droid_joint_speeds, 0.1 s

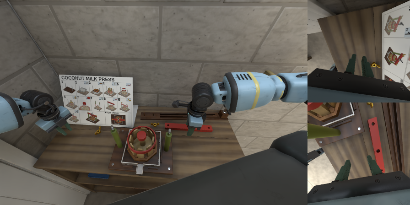R joints 112 58 -113 120 83 -72 -3, 395 -270 135, 0 1 -100, 91 -41 -1, 50. L joints 108 40 -113 76 -84 69 -98, 563 308 110, 0 1 -100, 73 -68 -1, 18. Torso joints 476. Base. Head -16 45. Camera 143 -23 619, 68 -19 -71, -27 -96 0

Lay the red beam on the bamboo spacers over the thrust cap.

[-0.35, -0.15, -0.04, -0.82, -0.04, 0.31, -0.79, 0.55, 0.00, 0.01, 0.00, 0.01, -0.01, 0.00, 0.01, 0.83, 0.001, 0.000, 0.000, 0.00, 0.00, 0.00]
